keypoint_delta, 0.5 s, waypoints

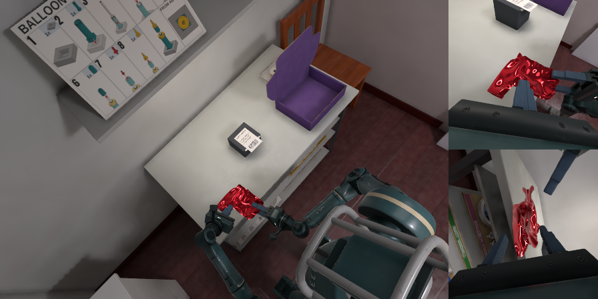R -99 1232 299, -82 27 50, -20 -96 20, 66. L -210 1170 290, 32 67 67, 90 0 -44, 0. Base. Camera 1247, -18 88 43, 98 20 0

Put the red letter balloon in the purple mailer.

R495501506497487503502508496 L500500500504500498496500502 B500500500
